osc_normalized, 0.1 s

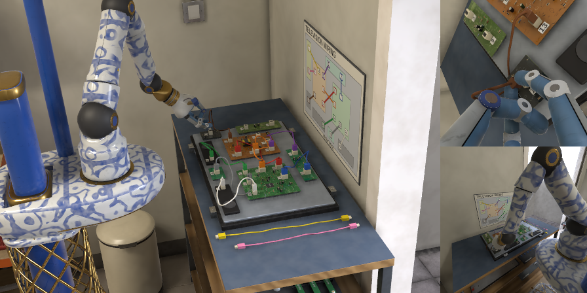R 423 300 84, 72 -2 -70, -70 -9 -71, 17, tips 0 28 101, 11 4 148, -10 2 148. Base. Camera 106 -1593 1053, 16 86 -49, 97 -22 -6

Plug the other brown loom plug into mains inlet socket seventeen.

[0.001, 0.003, -0.001, 0.000, 0.000, 0.000, 0.97, 0.000, 0.000, 0.000, 0.000, 0.000, 0.000, 0.000, 0.000, 0.000, 0.000, 0.000, 0.000]
